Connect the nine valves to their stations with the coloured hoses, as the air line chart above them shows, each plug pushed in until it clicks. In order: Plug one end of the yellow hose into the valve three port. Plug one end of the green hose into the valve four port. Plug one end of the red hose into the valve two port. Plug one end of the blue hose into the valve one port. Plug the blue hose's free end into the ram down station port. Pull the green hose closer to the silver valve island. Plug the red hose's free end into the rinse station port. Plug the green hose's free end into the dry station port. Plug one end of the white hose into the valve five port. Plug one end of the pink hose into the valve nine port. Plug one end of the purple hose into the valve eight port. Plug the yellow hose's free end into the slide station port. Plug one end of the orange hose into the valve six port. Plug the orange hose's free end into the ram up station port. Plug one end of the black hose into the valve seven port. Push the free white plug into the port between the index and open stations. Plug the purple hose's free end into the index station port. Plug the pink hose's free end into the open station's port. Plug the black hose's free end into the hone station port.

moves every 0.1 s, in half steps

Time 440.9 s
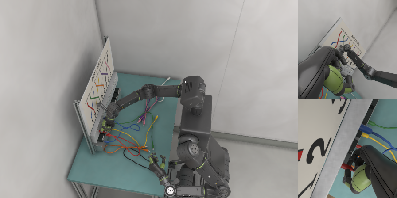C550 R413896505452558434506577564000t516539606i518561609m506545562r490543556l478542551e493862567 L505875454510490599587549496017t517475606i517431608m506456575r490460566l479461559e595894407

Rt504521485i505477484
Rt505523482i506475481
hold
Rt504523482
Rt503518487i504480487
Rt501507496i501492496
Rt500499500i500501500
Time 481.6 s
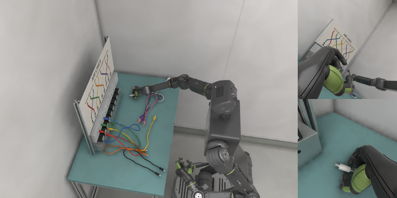C550 R460939623455589493486500599014t517526607i517568608m506544574r490540566l479540559e556868592 L544875446510490599587549496017t517475606i517431608m506456575r490460566l479461559e634894398

R500504498i500495500
R502506498i500495500
Rt500501500i501495500
Rt500497500i501495500
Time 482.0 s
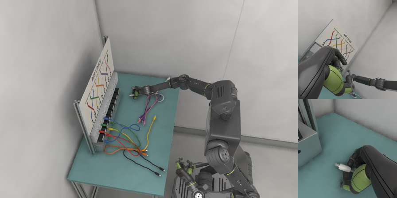C550 R460939622455589494486500599008t518529606i518562607m507544574r490540566l479540559e556868592 L544875445510490599587549496017t517475606i517431608m506456575r490460566l479461559e634894398

Ri500496501
Ri500496500
Ri500496501
Ri500496500
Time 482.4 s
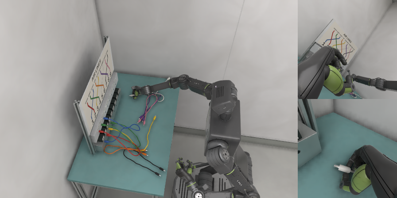C550 R460939623455589494486500599009t518527606i518558607m507544574r490540566l479540559e556868592 L544875446510490599587549496017t517475606i517431608m506456575r490460566l479461559e634894398

Ri500496501
Rt499499500i500496500
R499498496t499500500i500500501
R499490496t501511496i502492495m500500498r500500499l500500499
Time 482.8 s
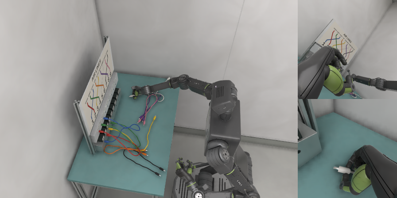C550 R460939623455589493486500599008t517526606i519554608m507544574r490540566l479540559e556868592 L544875446510490599587549496017t517475606i517431608m506456575r490460566l479461559e634894398

R500474498t502522491i504484488m500500497r500500497l500500497
R502460500t502522490i504482487m500500497
R502454500500498500500t501515493i502486491m500500497r500500497
R502452500t501509495i502489493m500500497r500500497l501501498
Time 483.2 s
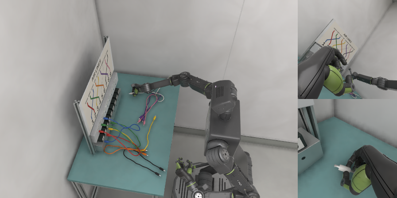C550 R460931622455589493485500599002t518532607i519555608m507544570r490540562l479540556e558864595 L544875446510490599587549496017t517475606i517431608m506456575r490460566l479461559e634894398

R502454498m500500497l501501498
R502462498m500500497r500500497l500501498
R500478500
Rm500500497r500501497l500500498
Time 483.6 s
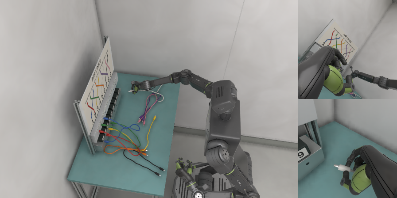C550 R460925623455589493485500599002t519533607i520556608m507544567r490540559l479541554e559861598 L544875446510490599587549496017t517475606i517431608m506456575r490460566l479461559e633894398

hold
R502498498m500500497l500501498
Ri501487491r499501498l500501498
R502496498500502500500
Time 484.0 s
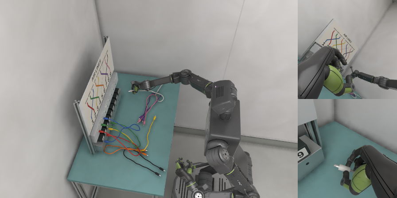C550 R460925622455589493485500599002t518533607i520556608m507544564r490541557l478542552e559861598 L544875446510490599587549496017t517475606i517431608m506456575r490460566l479461559e633894398

R504488497496506501500m500501499r500501499
R507480497490510500500
R512472498482516499500i503487492m500501499r500502500
R513466495477520498500
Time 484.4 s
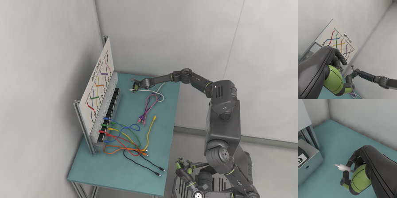C550 R462921622454588489495510599003t519533607i519556608m507545563r490543556l478542551e560859599 L544875446510490599587549496017t517475606i517431608m506456575r490460566l479461559e633894398

R516460497471524499500
R520454496465526499500
R522444496461524497500t499509494i503486491
R526438495455524498500
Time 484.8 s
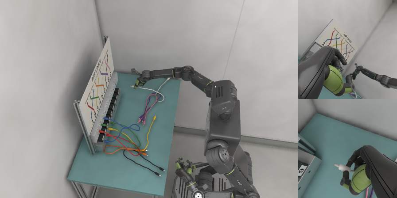C550 R466911621451583474514536592003t518533607i519556608m507545563r490543556l478542551e562855601 L544875446510490599587549496017t517475606i517431608m506456575r490460566l479461559e634894398

R529432492451524499500t500512492i504484488
R531428490451518499500t501514491i504481487
R535426489451512501500t502517489i505480485
R537426491452508503500t502519487i506478482
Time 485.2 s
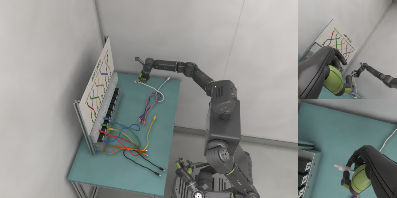C550 R472895618446570453525567570002t518533606i519556608m507545563r490543556l478542551e566850605 L544875446510490599587549496017t517475606i517431608m506456575r490460566l479461559e634894398

R537424491454502505500t502521485i506476480
R539422489457498508500
R541422488461492511500
R541424488466488513500
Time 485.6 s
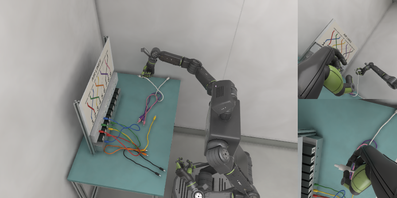C550 R480879615443548433518586547002t518534606i519556608m507545563r490543556l478542551e574847609 L544875446510490599587549496017t517475606i517431608m506456575r490460566l479461559e633894398

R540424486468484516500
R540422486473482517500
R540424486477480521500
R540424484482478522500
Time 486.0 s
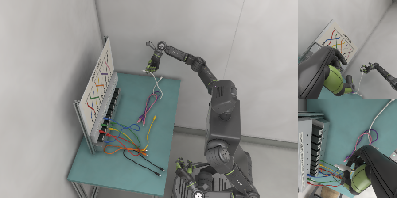C550 R489861612448526419500595530002t518534606i519556608m507545563r490543556l478542551e581845612 L544875446510490599587549496017t517475606i517431608m506456575r490460566l479461559e633894398

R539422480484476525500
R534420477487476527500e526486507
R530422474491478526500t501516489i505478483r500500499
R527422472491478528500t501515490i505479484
